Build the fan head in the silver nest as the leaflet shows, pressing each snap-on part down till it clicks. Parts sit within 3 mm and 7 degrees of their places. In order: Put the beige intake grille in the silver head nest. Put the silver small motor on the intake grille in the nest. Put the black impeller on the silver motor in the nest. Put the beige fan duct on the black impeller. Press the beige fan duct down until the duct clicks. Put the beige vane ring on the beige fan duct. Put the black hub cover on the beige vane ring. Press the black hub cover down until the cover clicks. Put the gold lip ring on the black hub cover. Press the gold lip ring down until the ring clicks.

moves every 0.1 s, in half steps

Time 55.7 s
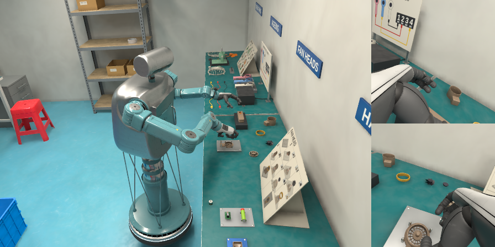C530 R545741622507591541597503476031t516515608i516579608m506543574e485691542 L568724700561550439429500429075t515498625i524409625m506409625e452712735

R501478503518502499500e470550488
R505476489521504498500e462558487
R509476471521508498500e454564485
R514478451520512496500e445568486
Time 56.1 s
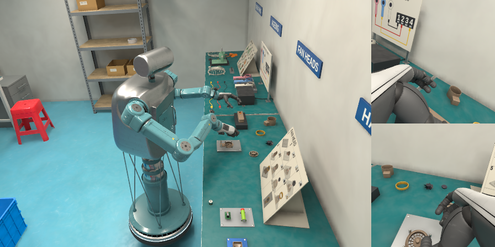C530 R546736620509585552596506474031t516515608i516579608m506543574e478703540 L568724700561550439429500429075t515498625i524409625m506409625e452712735

R516486428518516495500e436570486
R515496406515520496500e427568486
R512508384509524495500e422564488
R503520365503528497500e417558488
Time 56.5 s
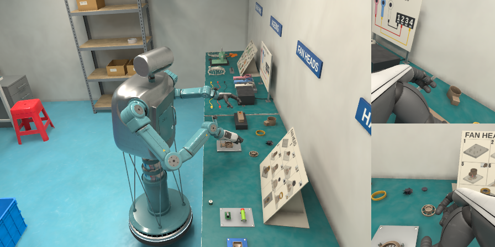C530 R549735598521579558591506459031t516515608i516579608m506543574e463717537 L568724700561550439429500429075t515498625i524409625m506409625e452712735

R493530352498528499500e415552489
R482536348494528499500e416544492
R469538352488528501500e417536493
R461538361488526503500e426526493
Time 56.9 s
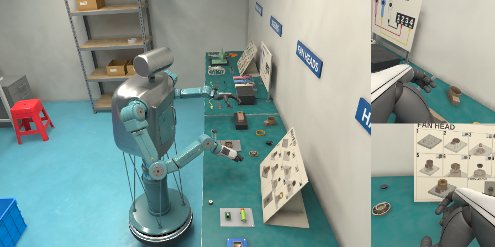C530 R545742566531581549581504442031t516515608i516579608m506543574e445726534 L568724700561550439429500429075t515498625i524409625m506409625e452712735

R458534377487522505500e434520494
R459530397487518505500e446514497
R464522420489514506500e459508499
R474514446492510503500e472504498
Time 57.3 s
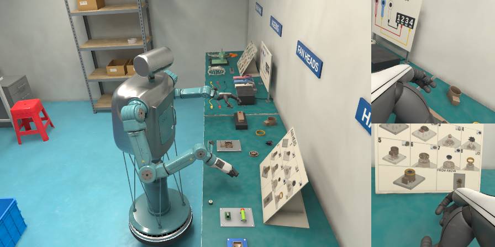C530 R537748545534586538573501432031t516515608i516579608m506543574e433729533 L568724700561550439429500429075t515498625i524409625m506409625e452712735

R487508472495506502500e487502500
hold
hold
hold
hold
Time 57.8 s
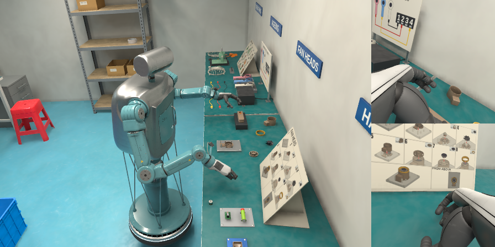C530 R536749542534587536572501431031t516515608i516579608m506543574e432729533 L568724700561550439429500429075t515498625i524409625m506409625e452712735

B497500500
B487500500
B472500499
B458500499
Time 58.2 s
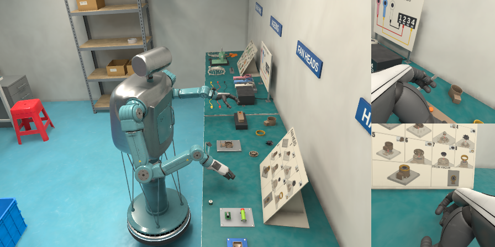C530 R531749544534587536572501431031t516515608i516579608m506543574e426729535 L563724702561550439429500429075t515498625i524409625m506409625e447712737

B450501499
B449501499
B456501499
B469501500
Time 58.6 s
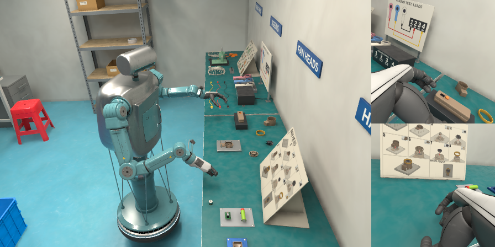C530 R512749551534587536572501431031t516515608i516579608m506543574e406729542 L545724708561550438429500429075t515498625i524409625m506409625e427712744

B486500500
hold
hold
hold
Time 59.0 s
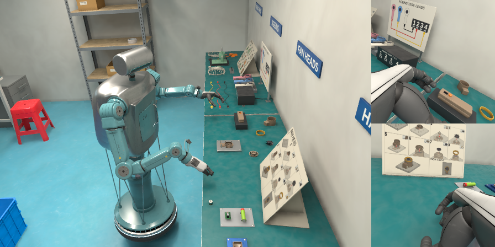C530 R506749552534587536572501430031t516515608i516579608m506543574e403730543 L539724710561550438429500429075t515498625i524409625m506409625e424712745

hold
hold
hold
R497496483500504500500t500504499i500495500
